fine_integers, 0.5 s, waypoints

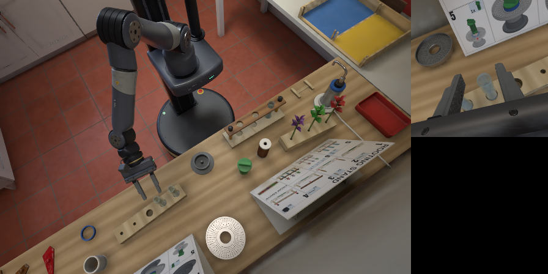R 535 -393 968, 81 -11 -58, -13 -99 1, 46. Base. Camera 820 -246 1815, -39 14 -91, 53 84 -10
53492,-39349,96792,27282,-1754,14116,4608,0,0,0

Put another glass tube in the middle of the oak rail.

55081,-39517,92429,27284,-1807,14264,4608,-18,4,-1
